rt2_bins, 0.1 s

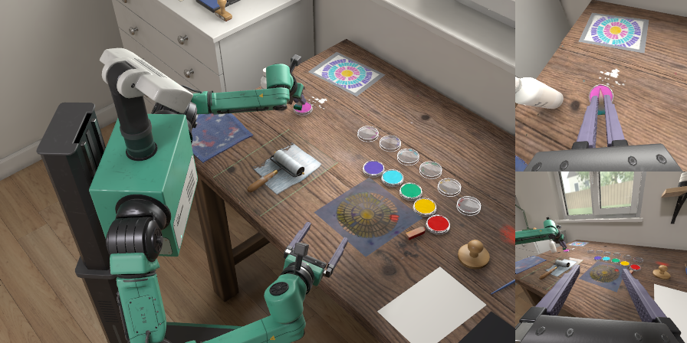R 445 -34 201, 32 93 -18, 93 -34 -13, 80. L 330 633 55, 19 57 -80, 95 -31 0, 11. Camera 518 -1091 1438, -14 71 -69, 99 12 -8

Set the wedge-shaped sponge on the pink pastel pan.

0 128 128 128 128 128 128 0 128 129 128 128 128 128 221
